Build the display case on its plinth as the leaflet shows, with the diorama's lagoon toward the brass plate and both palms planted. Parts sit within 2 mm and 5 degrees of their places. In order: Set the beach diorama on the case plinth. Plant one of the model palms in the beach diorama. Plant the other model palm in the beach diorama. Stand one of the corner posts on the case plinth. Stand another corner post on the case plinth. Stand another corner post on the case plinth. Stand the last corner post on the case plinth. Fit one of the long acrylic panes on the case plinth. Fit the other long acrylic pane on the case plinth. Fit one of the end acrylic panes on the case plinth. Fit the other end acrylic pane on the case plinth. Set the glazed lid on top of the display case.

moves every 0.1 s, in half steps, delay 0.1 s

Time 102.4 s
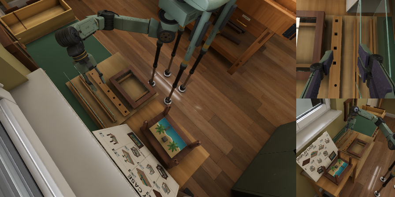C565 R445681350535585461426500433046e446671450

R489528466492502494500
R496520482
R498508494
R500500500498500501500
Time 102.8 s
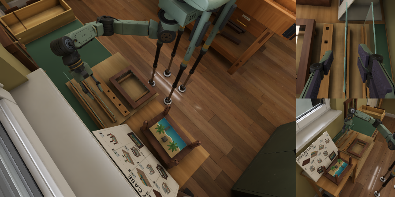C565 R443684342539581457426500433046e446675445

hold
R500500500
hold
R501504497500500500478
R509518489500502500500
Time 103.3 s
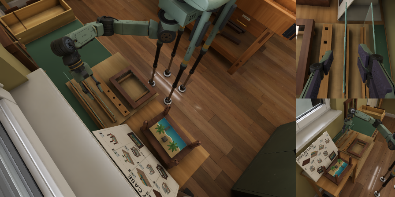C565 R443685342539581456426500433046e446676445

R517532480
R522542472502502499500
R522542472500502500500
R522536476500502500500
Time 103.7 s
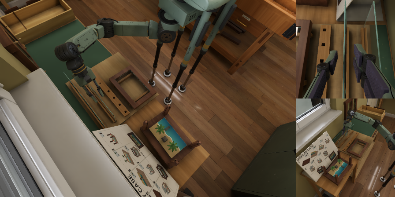C565 R446690338539581456425500434026e446679444

R515524482
R509514489
hold
hold
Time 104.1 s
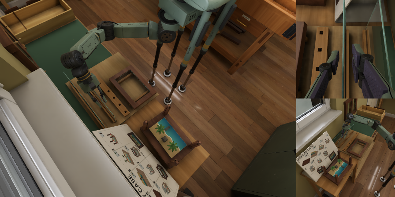C565 R449696334538581456425500434024e446682442

hold
R500500500500500500476
hold
hold
hold
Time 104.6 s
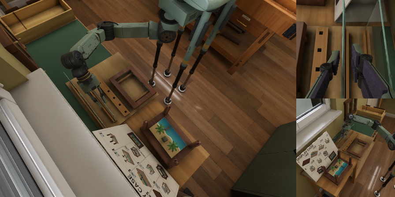C565 R449696334538581456425500434019e446682442

hold
hold
hold
hold
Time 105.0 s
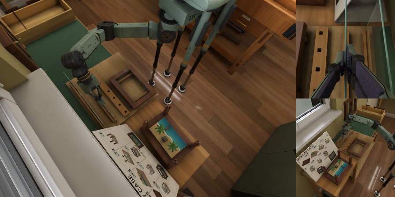C565 R449696334538581456425500434003e446682442

R500486500
R500460500
R504434499
R509414495503502501500
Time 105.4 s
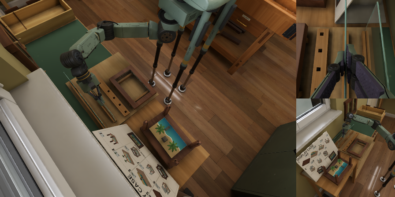C565 R449694334539581456425500434002e446680441

R523406486503502503500
R538408475503502503500
R553414464503502503500
R567428455
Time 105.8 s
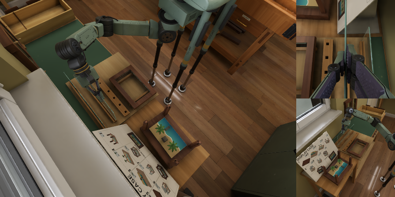C565 R454674331537582457424500435002e447667436

R578440447501502502500
R579452445
R585458443500502500500
R588464442
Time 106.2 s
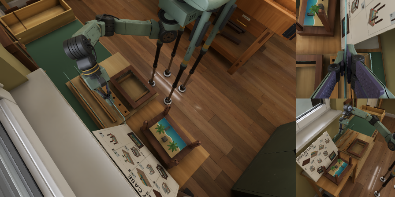C565 R467662322535584458423500436002e451656424

R588468442
R588472440
R588476440497502499500
R592478439
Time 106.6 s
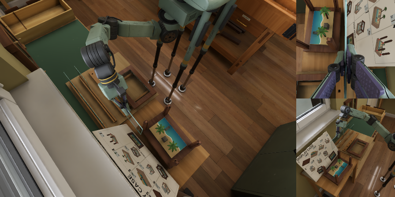C565 R487654308535584458423500437002e458649412

R592482439497502499500
R590488439497502499500
R590494439497504497500
R585504443497504497500
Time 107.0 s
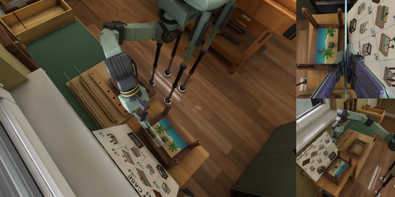C565 R507650295535583457422500438002e467644398

R571508452495502497500
R551510464495502497500
R529506480
R514504491
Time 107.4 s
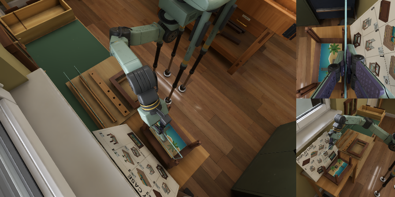C565 R522652285535582454421500439002e475643389

hold
hold
hold
R501502502
R499508503500498500500
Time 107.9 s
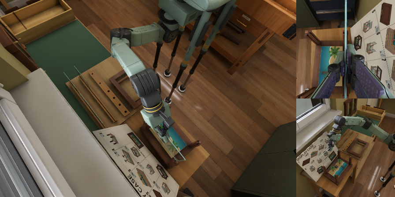C565 R524652284536581454420500440002e475643389

R498510501
R498512501
R500512500
R500512500
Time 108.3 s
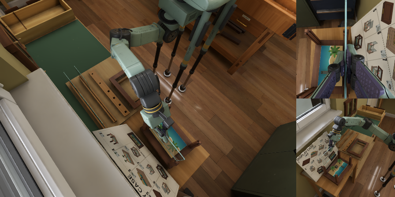C565 R523654284536581454421500439002e474644389

R500510500
R500510500
R500510500
R500512500
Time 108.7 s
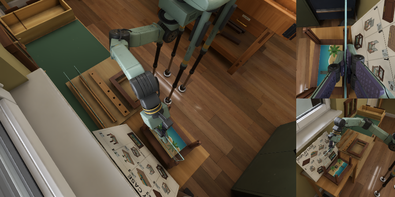C565 R523657284536581454421500439002e474646389

R500512500
R500512500
hold
hold
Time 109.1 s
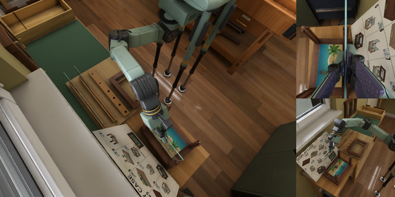C565 R523659284536581454421500439002e473647389

R501500502
hold
R500500500
hold
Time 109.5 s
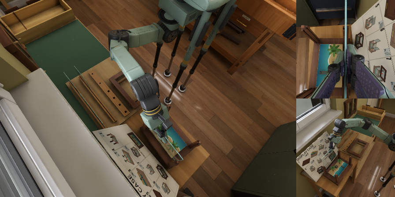C565 R524660284536581454421500439002e472647390

R500516500
R500540500
R498564501
R500578500e477548506
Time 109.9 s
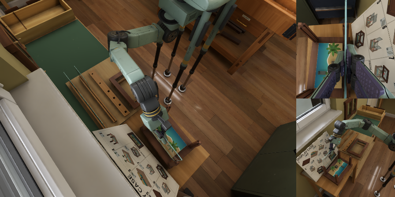C565 R523665284536581454421500439002e471649390

R500586500
R500588500
R498570501
R500550500
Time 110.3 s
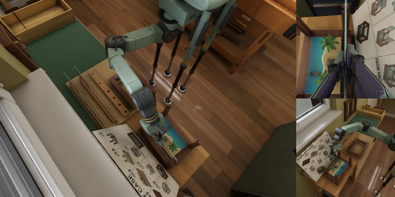C565 R523681284536581454421500439002e467659391

R500534500
R500522500
R500512500
hold
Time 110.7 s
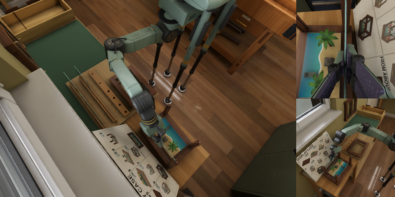C565 R523690284536581454421500439002e465663392

hold
R500500500500500500518
hold
hold
hold
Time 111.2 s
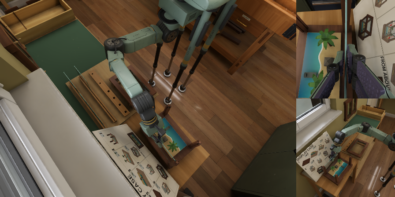C565 R523690284536581454421500439009e465663392

hold
hold
R500488500
R500460500
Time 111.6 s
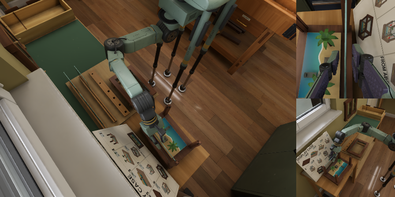C565 R524690284536581454421500439024e465663392

R499438503
R495432504
R480444511
R453464524497498499500
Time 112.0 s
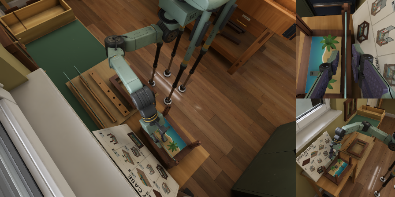C565 R523679284536581454421500439024e467658391

R426480537497498497500
R410492546497498497500
R403496551497498497500
R400500554
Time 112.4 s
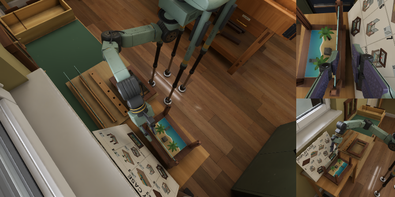C565 R512674290537580453421500438024e461658400

R398500554497500497500
R401502551
R401502551497498499500
R399504552499498498500
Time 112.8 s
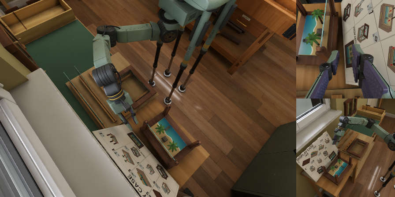C565 R491674301539578450422500438024e453663414

R399504552499498498500
R399506552499498498500
R401506551497498499500
R403508551497500499500
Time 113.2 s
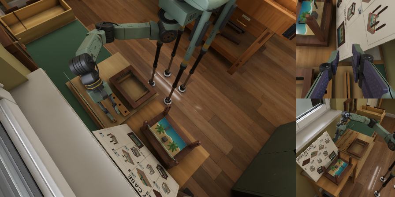C565 R467675314541576450423500437024e449668425

R399512552497500499500
R399514552497498499500
R401520551497498497500
R410528546497498497500
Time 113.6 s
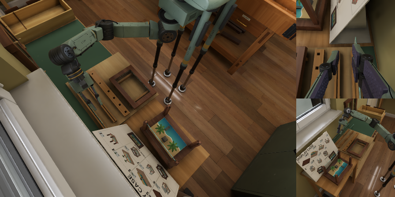C565 R446677325543574449423500436024e447671433

R423532540497498497500
R448534527497498497500
R471528516497498497500
R487516506497500499500
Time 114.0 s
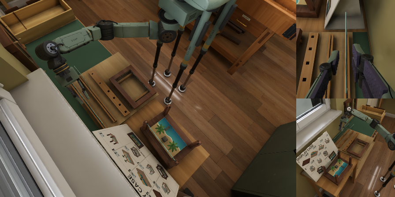C565 R430683333546571447424500435024e447675435

R494506502
hold
hold
R511524488
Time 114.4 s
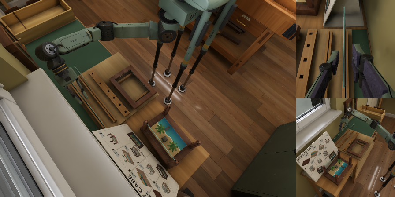C565 R428685334546570446424500435024e447677436

R520548479
R522556476
R515544482
R510524491
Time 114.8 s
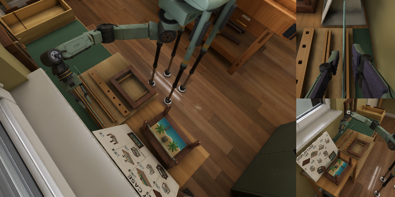C565 R431693331546571446424500435024e447681436

hold
hold
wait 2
R500500500500500500476
hold
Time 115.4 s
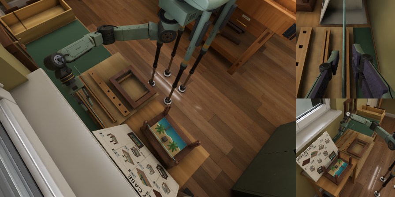C565 R432696329546571446424500435024e447683436

hold
hold
hold
hold
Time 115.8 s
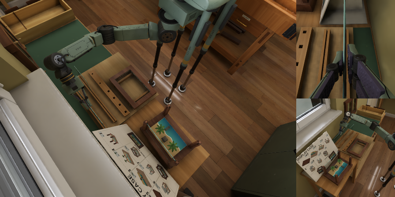C565 R432696329546571446424500435003e447683436

hold
hold
R500494500
R500472500
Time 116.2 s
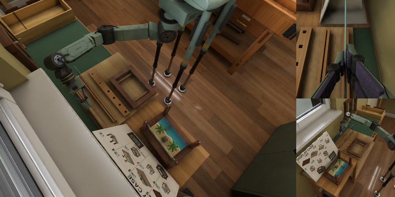C565 R432696329546571446424500435002e447683436

R503448503
R523436512
R545434523
R567434533500500500500
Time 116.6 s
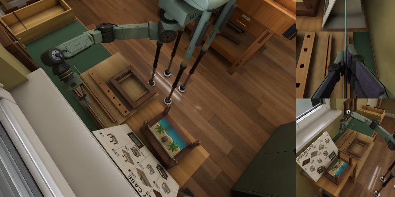C565 R434687330546571446424500435002e447679436

R582434539
R590434538502500499500
R591434535
R593436528502500499500
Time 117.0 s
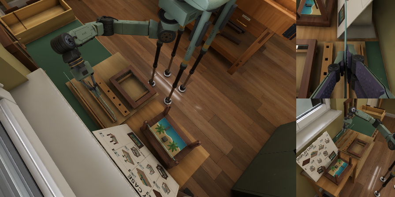C565 R448675337545571446424499435002e446675445

R595436522
R597438513
R601438505500500500500
R602444490500502500500
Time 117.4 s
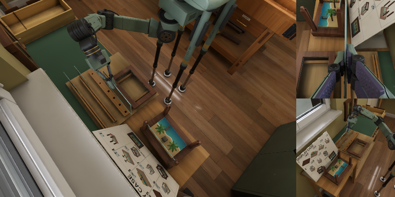C565 R468662342544572447423500436002e447667449

R601450474
R597458456
R597466441499500498500
R597478437499502498500
